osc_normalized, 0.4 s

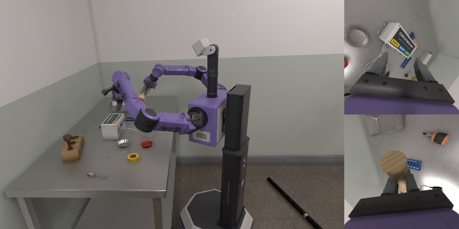R 630 -82 198, 51 31 -80, -65 -48 -60, 23. L 539 301 248, 53 -23 -82, 70 -42 58, 72. Base. Camera -412 1219 677, 48 -79 -38, -86 -51 -4

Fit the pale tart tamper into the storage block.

[-0.227, 0.422, 0.111, 0.399, 0.136, -0.153, 1.00, -0.060, -0.393, 0.106, -0.391, 0.105, 0.117, -0.59, 0.000, 0.000, 0.000]
